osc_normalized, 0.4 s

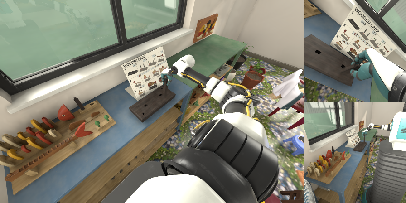R 450 -567 194, 1 0 -100, 100 -1 1, 12, tips 15 33 124, 23 60 125, 7 60 125, -9 40 60, -20 39 54. Base. Head -43 49. Camera 48 -60 740, 48 -44 -76, -68 -73 0

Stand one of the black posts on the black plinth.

[0.105, -0.002, -0.009, 0.003, 0.000, 0.015, 1.00, 0.000, 0.000, 0.000, 0.000, 0.000, 0.000, 0.000, 0.000, 0.000, 0.000, 0.000, 0.000, 0.000, 0.000, 0.000, 0.000, 0.000, 0.000, 0.000, 0.000]
